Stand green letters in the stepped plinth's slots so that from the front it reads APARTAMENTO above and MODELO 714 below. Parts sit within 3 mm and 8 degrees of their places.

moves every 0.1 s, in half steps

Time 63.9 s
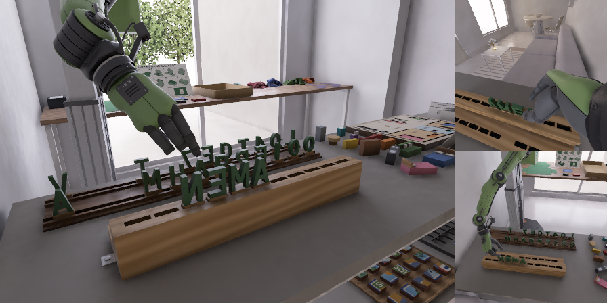C519 R486536363544583534550509414016t515525625i515568625m507544574r490540565e431464430

R559526575519494504500
R558530577516496505500
R557532579513500502500
R553536581512506501500
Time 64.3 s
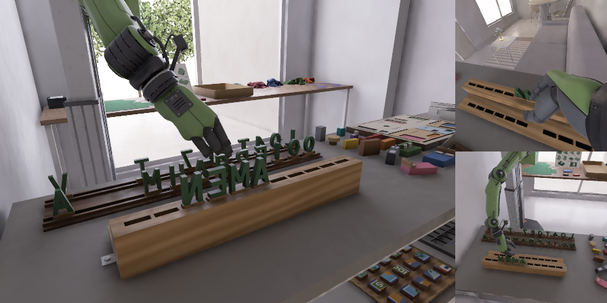C519 R500544382540579547552523418016t515525625i515568625m507544574r490540565e433460429

R550536581508510499500
R545536580504512498500
R541532577502514497500
R535530575501514496500
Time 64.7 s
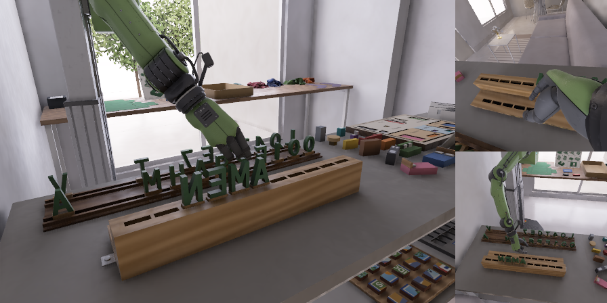C519 R510552400545576546545525414016t515525625i515568625m507544574r490540565e433459429

R528526573496512495500
R525520570494510495500
R521514570491510496500
R515510571490508497500
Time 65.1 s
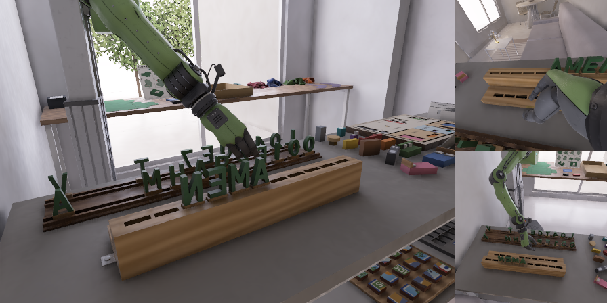C519 R516556415551577539538520410016t515525625i515568625m507544574r490540565e432463429

R512508571488506499500
R508504570484502501500
R504502572482500504500
R503500574481500506500
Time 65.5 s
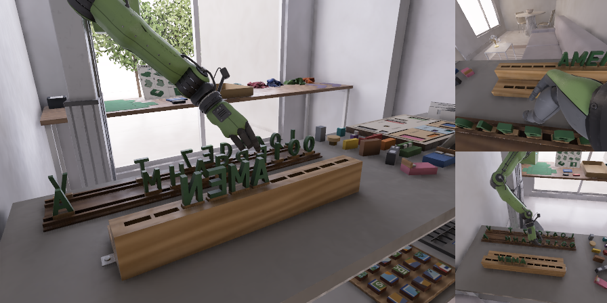C519 R518558428552580530536511407016t515525625i515568625m507544574r490540565e429470431

R499496576481498509500
R496494576482494511500
R495494575482492514500
R493494574483492517500
